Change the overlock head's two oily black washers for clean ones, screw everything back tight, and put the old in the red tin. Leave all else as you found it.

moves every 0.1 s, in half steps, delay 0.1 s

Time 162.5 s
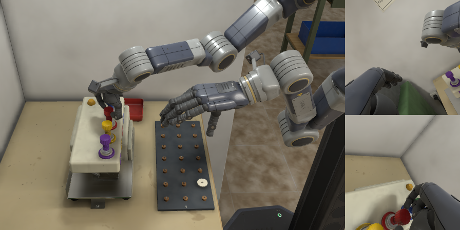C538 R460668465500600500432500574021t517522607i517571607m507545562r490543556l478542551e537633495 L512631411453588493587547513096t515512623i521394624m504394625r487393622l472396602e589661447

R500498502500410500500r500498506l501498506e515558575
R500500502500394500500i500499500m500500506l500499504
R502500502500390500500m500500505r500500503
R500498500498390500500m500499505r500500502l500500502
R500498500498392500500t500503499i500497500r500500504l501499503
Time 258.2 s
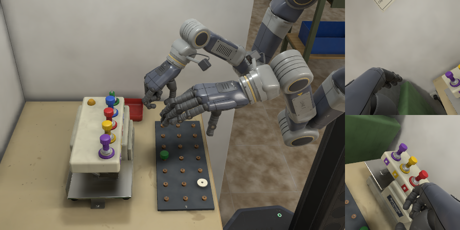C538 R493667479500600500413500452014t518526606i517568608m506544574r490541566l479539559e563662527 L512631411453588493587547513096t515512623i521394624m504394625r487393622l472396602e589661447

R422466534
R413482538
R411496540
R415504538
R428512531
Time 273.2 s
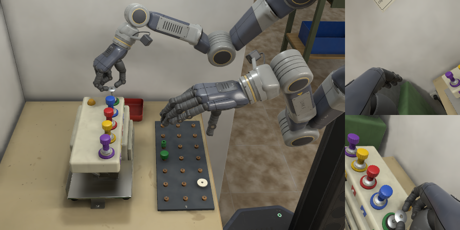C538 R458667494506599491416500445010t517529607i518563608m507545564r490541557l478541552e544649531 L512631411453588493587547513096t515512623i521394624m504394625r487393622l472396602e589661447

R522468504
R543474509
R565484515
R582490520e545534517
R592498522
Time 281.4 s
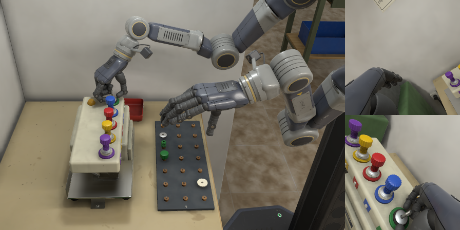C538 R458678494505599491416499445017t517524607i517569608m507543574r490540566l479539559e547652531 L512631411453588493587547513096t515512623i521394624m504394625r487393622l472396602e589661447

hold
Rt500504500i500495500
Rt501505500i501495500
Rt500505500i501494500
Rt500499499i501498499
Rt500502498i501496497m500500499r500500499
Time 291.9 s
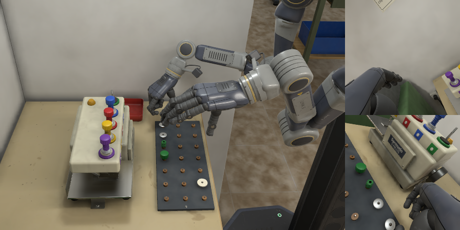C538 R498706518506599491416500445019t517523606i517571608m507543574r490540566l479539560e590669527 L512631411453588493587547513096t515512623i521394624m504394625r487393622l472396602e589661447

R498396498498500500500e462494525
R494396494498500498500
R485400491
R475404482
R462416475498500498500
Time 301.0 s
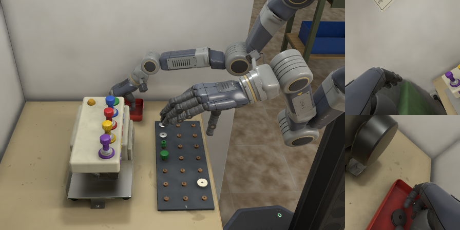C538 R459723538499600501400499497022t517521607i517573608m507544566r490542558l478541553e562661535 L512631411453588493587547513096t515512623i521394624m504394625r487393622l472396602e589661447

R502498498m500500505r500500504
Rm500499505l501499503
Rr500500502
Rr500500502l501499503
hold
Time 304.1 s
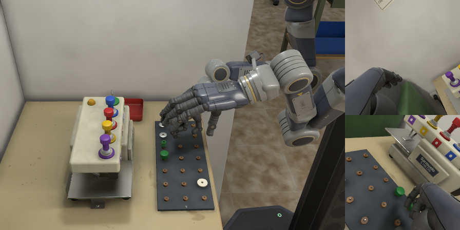C538 R519708485505600492409501458022t516520607i517573607m507543574r490540566l479539559e614666519 L512631411453588493587547513096t515512623i521394624m504394625r487393622l472396602e589661447

R531506404496488500500
R531508404496488500500
R530510410496490498500
R526512418496492500500
R521520434498494500500
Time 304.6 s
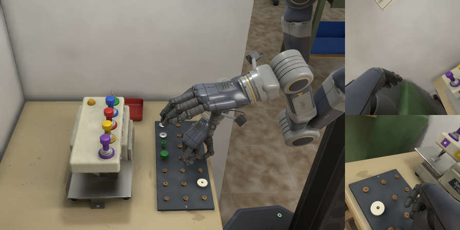C538 R527711458507599489414500448022t516520607i517573607m507543574r490540566l479539559e608668524 L512631411453588493587547513096t515512623i521394624m504394625r487393622l472396602e589661447

R517526455498496500500
R508524475
R505520490498498500500
R504512498
R502502500500500500500
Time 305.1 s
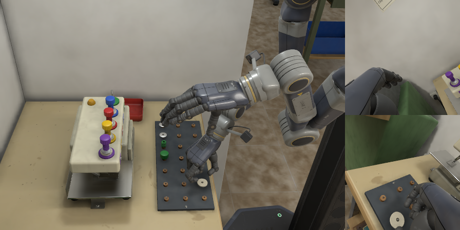C538 R530717449507599488416500445022t516520607i517573607m507543574r490540566l479539559e602669526 L512631411453588493587547513096t515512623i521394624m504394625r487393622l472396602e589661447

hold
hold
R500506502
R498514502
R498516502
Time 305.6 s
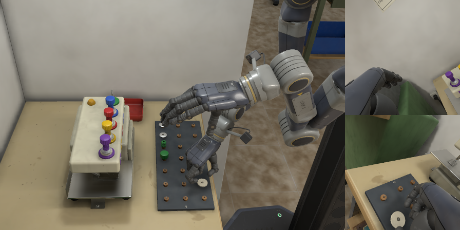C538 R530719449508599489416500445022t516520607i517573607m507543574r490540566l479539559e602669526 L512631411453588493587547513096t515512623i521394624m504394625r487393622l472396602e589661447

R500516502
R502514502
R502508500
R500504500
hold
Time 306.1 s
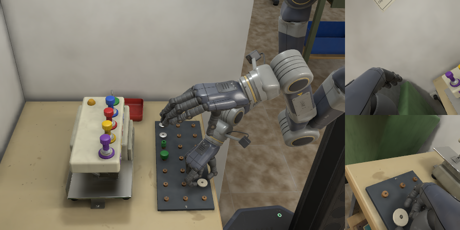C538 R529722449507599489416500446022t516520607i517573607m507543574r490540566l479539559e601669526 L512631411453588493587547513096t515512623i521394624m504394625r487393622l472396602e589661447

hold
Rt500505499i500496500
Ri500495500
Rt501505500
Ri501495500
Ri501495500
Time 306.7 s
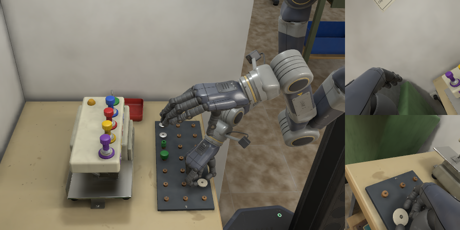C538 R529722449507599489416500446016t517525606i517569607m507543574r490540566l479539559e601669526 L512631411453588493587547513096t515512623i521394624m504394625r487393622l472396602e589661447

Rt500501500
Rt500498499i499500500
Rt500502498i500498499m500500499r500500499l500500499
Rt500504498i500497498m500500497r500500497l500500497
R502500500t500505499i501495498l501500497
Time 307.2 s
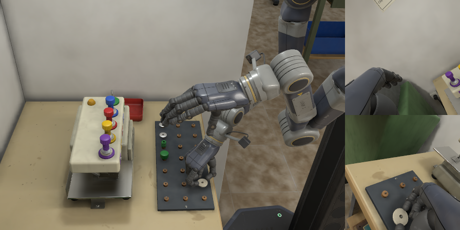C538 R529722449507599489416500446014t517525606i517566607m507543574r490540566l479539559e601669526 L512631411453588493587547513096t515512623i521394624m504394625r487393622l472396602e589661447

Rm500500497r500500497
Rm500500497r500500497l501501497
Rm500500497
Rm500500497r500500497
Rm500500497r500500497l500500498
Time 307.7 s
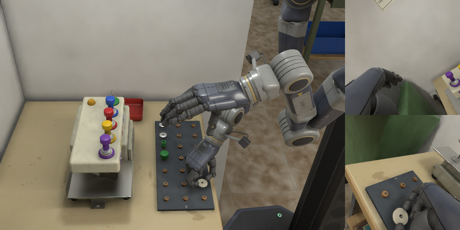C538 R529722449507599488416500446013t517526607i518566607m507543569r490540561l479540555e601669526 L512631411453588493587547513096t515512623i521394624m504394625r487393622l472396602e589661447

R502496500
R502486502m500500497r500501497l500500498
R502476500
R502468500
R498460502m500501498r499501499l500501499
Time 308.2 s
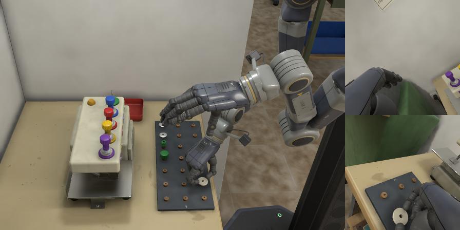C538 R529720449507599488416500446013t517526607i518566608m507543565r491541557l479540552e602669526 L512631411453588493587547513096t515512623i521394624m504394625r487393622l472396602e589661447

R492452507
R483442511
R473432518m500501499r500501499l500501499
R464424525
R458418527
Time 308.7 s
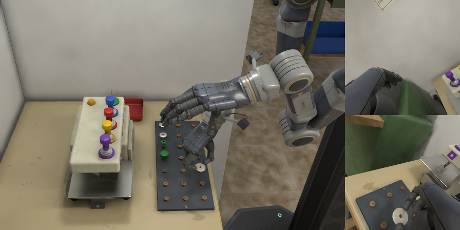C538 R525705452507599488416500446014t517526607i518566608m507544563r490542556l479541551e598669527 L512631411453588493587547513096t515512623i521394624m504394625r487393622l472396602e589661447

R454414529e425496515
R452414531e417490520
R450418534
R448422534
R444426536
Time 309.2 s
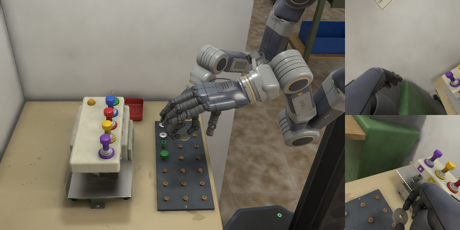C538 R510680461507599488416500446014t517526607i518566608m507545562r490542556l478542550e574666531 L512631411453588493587547513096t515512623i521394624m504394625r487393622l472396602e589661447

R439430538
R433440543
R429450547
R423460550
R419472552
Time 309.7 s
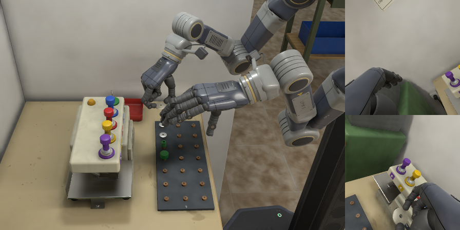C538 R494664472508599489416500445014t517526607i518566608m507545562r490542556l478542550e558659535 L512631411453588493587547513096t515512623i521394624m504394625r487393622l472396602e589661447

R417484552
R418496554
R419504552
R425510547
R439516540e475474512
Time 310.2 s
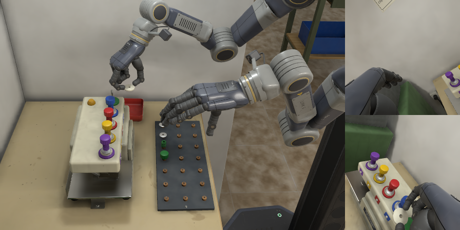C538 R468661488508599488416500445014t517526607i518566608m507545562r490542556l478542550e544648540 L512631411453588493587547513096t515512623i521394624m504394625r487393622l472396602e589661447

R454522531e483482509
R471524520e492492503
R487522509
R498516500
R502506498
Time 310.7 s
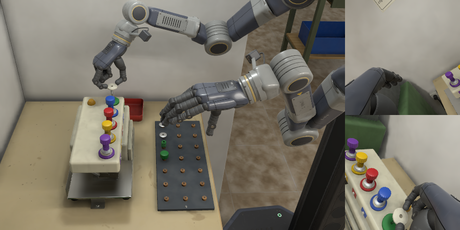C538 R458667494508599488416500445014t517526607i518566608m507545562r490542556l478542550e542645541 L512631411453588493587547513096t515512623i521394624m504394625r487393622l472396602e589661447

hold
hold
R502502500
R502506500
R502508500
R502510500
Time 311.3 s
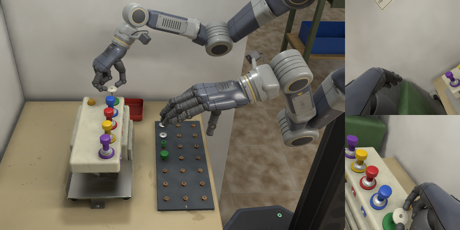C538 R458669494508599488416500446014t517526607i518566608m507545562r490542556l478542550e543646541 L512631411453588493587547513096t515512623i521394624m504394625r487393622l472396602e589661447

R502514500
R502520500
R504522498
R504522498
R502522500t500504497i501495499r500501500
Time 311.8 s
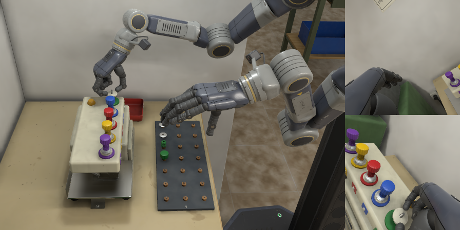C538 R458674494508599488416500445014t517526607i518566608m507545562r490542556l478542550e545648540 L512631411453588493587547513096t515512623i521394624m504394625r487393622l472396602e589661447

R502522500
R502516500
R502508500t500503499i500496499
Rt500501500i500498499
Rt500499500i500501499
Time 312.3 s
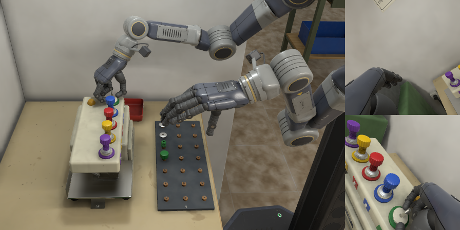C538 R458679494507599488416500445014t517527606i518567609m507545562r490543556l478542550e546649540 L512631411453588493587547513096t515512623i521394624m504394625r487393622l472396602e589661447

Rt500497500i500502500
Rt500496501i500504500
Rt499495500i499506500m500499503r500499502l500499501
Rm500498507r500500504l500499503
Rm500499508r500499504l501498506
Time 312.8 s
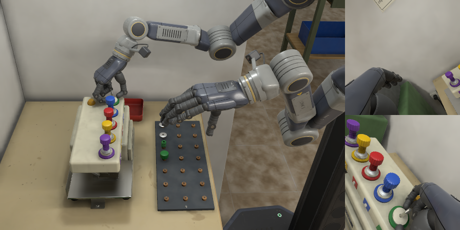C538 R458679494508599488416500446021t517522607i517572608m507544564r490542557l478541551e546649540 L512631411453588493587547513096t515512623i521394624m504394625r487393622l472396602e589661447

Rm500499507r500497504l500500504
Rm500500505r500498505l500499503
Rr500499505l500500502
Rm500501502
Rr500500502l500500502
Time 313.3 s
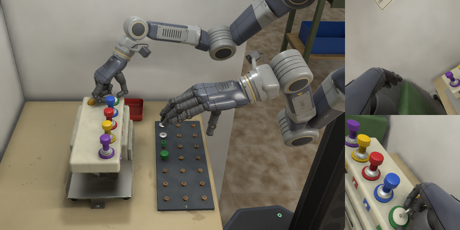C538 R458679494508599488416500446022t516521606i517573608m507543573r490540564l478540557e546649540 L512631411453588493587547513096t515512623i521394624m504394625r487393622l472396602e589661447

R502496498
R502488498r500500501l500500502
R504478500
R504466500
R502454500l501499501
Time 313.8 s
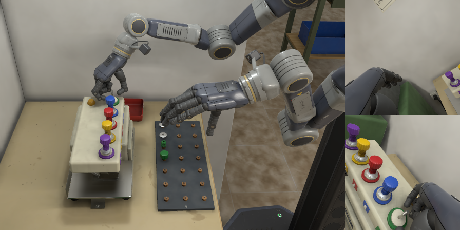C538 R458674494507599488416500446022t516521606i517573608m507544574r490540566l478540559e545648540 L512631411453588493587547513096t515512623i521394624m504394625r487393622l472396602e589661447

R502448500
R504450500t500503500i500496500
R510458503i500497499r500500499l500500499
R519464509i500497500r499500500
R535476520i500498499
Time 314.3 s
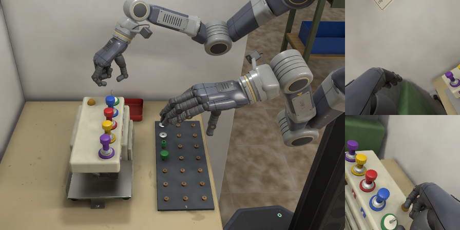C538 R460662495507599488416500446018t516523606i517570607m507544574r490540566l479539559e542645541 L512631411453588493587547513096t515512623i521394624m504394625r487393622l472396602e589661447

R552486528t501501500i500499500e530518524
R569492539i500498500
R581496544i500500501l500500501
R586502548502500500500
R584510548i500501500
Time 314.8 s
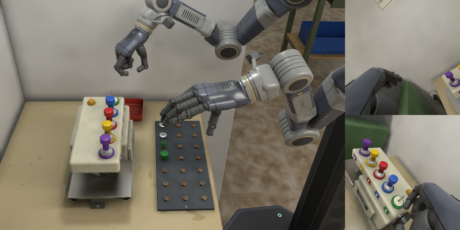C538 R479661507506599489416499446017t517524606i517569608m507544574r490540566l478539560e556654547 L512631411453588493587547513096t515512623i521394624m504394625r487393622l472396602e589661447

R577528543r501500500
R569546537l501500500
R556566530502498500500
R544582523
R529592516502500500500
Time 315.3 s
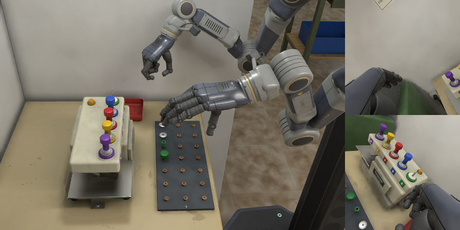C538 R496675517506599490416499446017t517524606i517570608m507544574r490540566l479539560e578665541 L512631411453588493587547513096t515512623i521394624m504394625r487393622l472396602e589661447

R519598509
R510600503
R504598502502500502500
R502592500
R502582500
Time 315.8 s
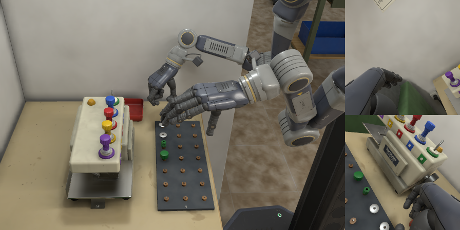C538 R498701518506599491416500446017t517524606i517570608m507544574r491540566l479539560e589668532 L512631411453588493587547513096t515512623i521394624m504394625r487393622l472396602e589661447

R502568498
R502554498
R502538500
R502522500
R502510500
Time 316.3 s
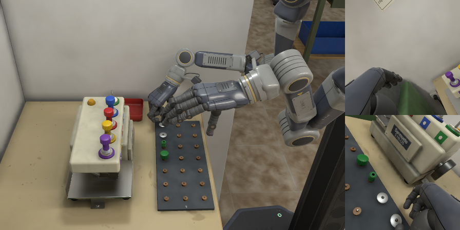C538 R498717518506599491416500446017t517524606i517570608m507544574r491540566l479539560e591669530 L512631411453588493587547513096t515512623i521394624m504394625r487393622l472396602e589661447

hold
hold
hold
R500504500502500500500
R500512500
R500516500
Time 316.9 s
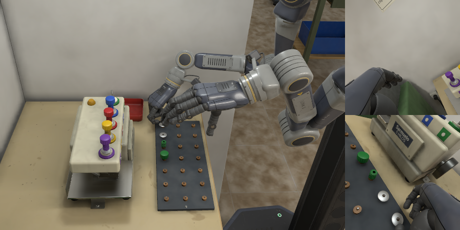C538 R498718518506599492416500446017t517524606i517570608m507544574r491540566l479539560e592669530 L512631411453588493587547513096t515512623i521394624m504394625r487393622l472396602e589661447

R502516500
R502512500
R502510500
hold
hold
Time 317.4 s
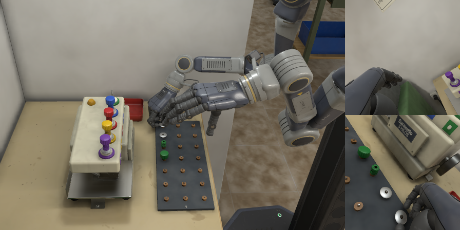C538 R498722518506599492416500446017t517524606i517570608m507544574r491540566l479539560e591669530 L512631411453588493587547513096t515512623i521394624m504394625r487393622l472396602e589661447

Rt500504500i500496500
Rt500505500i500495500
hold
Ri500495500
Ri501495500
Ri500497500
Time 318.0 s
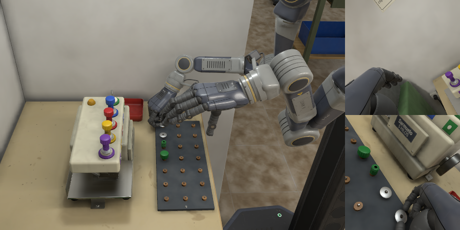C538 R498722518506599492416500446010t517529606i518565608m507544574r491540566l479539560e591669530 L512631411453588493587547513096t515512623i521394624m504394625r487393622l472396602e589661447

R502500500t500500499i500499499l500500499
Rt500503498i500497498m500500497r500500497l500500498
Rt500505497i501495497l501500497
Rm500500497
Rt500506498i501492497m500500497r500500497l501501497
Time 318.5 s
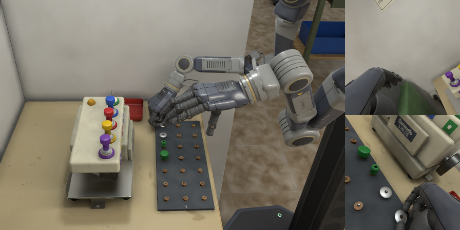C538 R498722518506599492416500446009t517529606i518564608m507544571r491540563l479539557e591669530 L512631411453588493587547513096t515512623i521394624m504394625r487393622l472396602e589661447

Rm500500497
Rm500500497r499500497l500500498
R502498500m500500497r499500497l500500498
R502490500
R502480500t501506497m500500497r500501497l500501498
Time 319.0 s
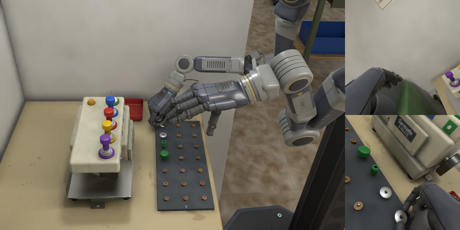C538 R498722518506599492416500446009t517529607i518563608m507544567r490540559l479540554e591669530 L512631411453588493587547513096t515512623i521394624m504394625r487393622l472396602e589661447

R502470498
R502464498m500500497r500501498l500501498
R502454500
R502440500
R502424500t500506497m500501499r500501499l500501499
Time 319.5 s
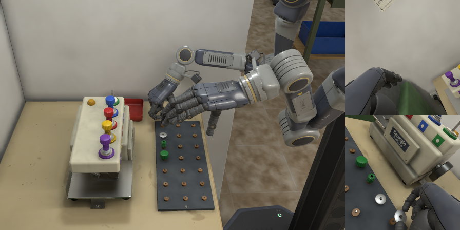C538 R498712518506599492416500446009t518529607i518563608m507544563r490541557l478541552e591669530 L512631411453588493587547513096t515512623i521394624m504394625r487393622l472396602e589661447

R502412500e484498523
R500402498
R500394498r500502499
R493394492
R485396489
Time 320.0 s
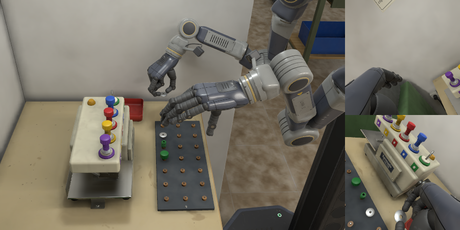C538 R497685518505600492416500446010t518529607i518563608m507545563r490543556l478542551e586668536 L512631411453588493587547513096t515512623i521394624m504394625r487393622l472396602e589661447

R473402482
R460412473
R443432464
R431452457
R422474449e422454508
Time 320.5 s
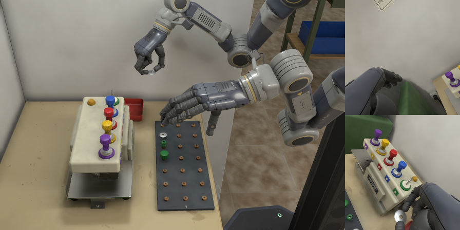C538 R483661509506599492416501446010t518529607i518563608m507545563r490543556l478542551e560657546 L512631411453588493587547513096t515512623i521394624m504394625r487393622l472396602e589661447

R416492446
R418504448
R424512451
R439522462
R458528473
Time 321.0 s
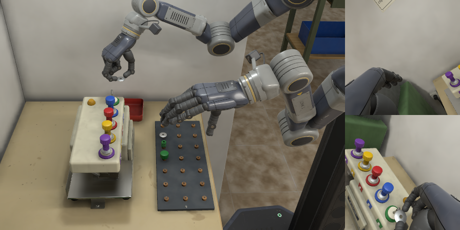C538 R463662497507599492416501445010t518529607i518563608m507545563r490543556l478542551e545647544 L512631411453588493587547513096t515512623i521394624m504394625r487393622l472396602e589661447

R477528486
R492522495
R500514498
R502504500500500502500
hold
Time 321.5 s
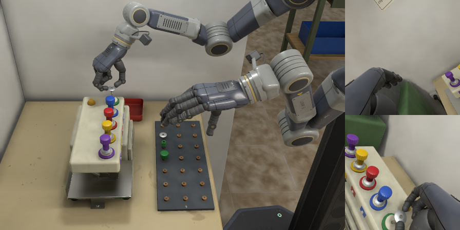C538 R458668494506599492416500446010t518529607i518563608m507545563r490543556l478542551e543646540 L512631411453588493587547513096t515512623i521394624m504394625r487393622l472396602e589661447

hold
R502504502
R502508502
R502508500
R502508500
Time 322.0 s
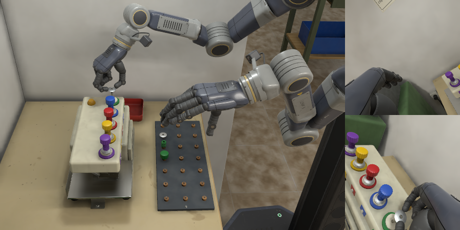C538 R458669494506599492416500446010t518529607i518563608m507545563r490543556l478542551e543646540 L512631411453588493587547513096t515512623i521394624m504394625r487393622l472396602e589661447

R502514500
R502518500
R504520498
R502520498
R502520500
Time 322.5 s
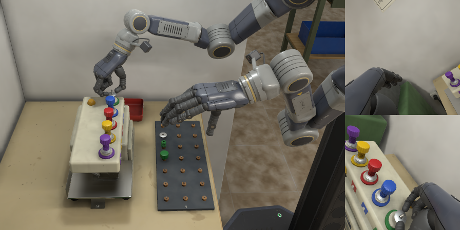C538 R458675494505599492416500446010t518529607i518563608m507545563r490543556l478542551e545648540 L512631411453588493587547513096t515512623i521394624m504394625r487393622l472396602e589661447

R502518500
R502514500t499506497
Rt499505498i501495498
R504502500t500502499i501498499
Rt501499500i500501500
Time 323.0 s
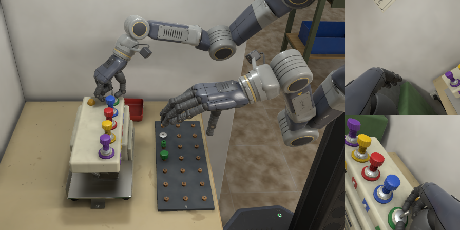C538 R458678494505600492416500446010t517529607i518563608m507545563r490543556l478542551e546649539 L512631411453588493587547513096t515512623i521394624m504394625r487393622l472396602e589661447

Rt501497500i500502500
Rt500495501i499504500
Rt499495500i499506500m500499502r500499502l500499501
Rt499498500m500499506r500498504l500498504
Rm500500507r500496505l501497504
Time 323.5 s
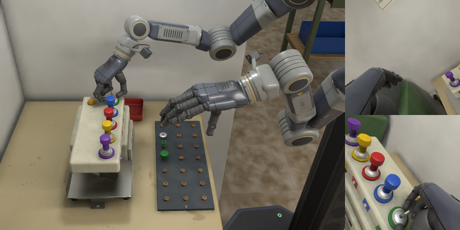C538 R458678494506600492416500446017t517524607i517569608m507544565r490542557l478541552e546649539 L512631411453588493587547513096t515512623i521394624m504394625r487393622l472396602e589661447

Rt500500499m500500506r500498506l501499505
Rt500500499m499500506
Rr500501503l500500503
Rr500500502
Rm500500502r500500502l500500502
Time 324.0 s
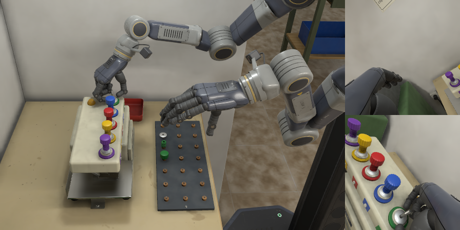C538 R458678494505600492416500446018t517524606i517570608m506544573r490540564l478539558e546649539 L512631411453588493587547513096t515512623i521394624m504394625r487393622l472396602e589661447

R502496500r500500502
R502488500
R502476498
R502462498
R502452500
R502448500
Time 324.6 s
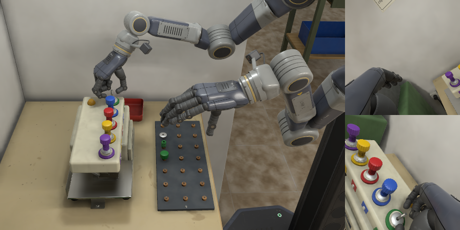C538 R458673494505600492416500446017t517524606i517570608m506544575r490540566l478539559e544648540 L512631411453588493587547513096t515512623i521394624m504394625r487393622l472396602e589661447

R506450500e485480509
R518460503
R535470508
R555482512
R573490517
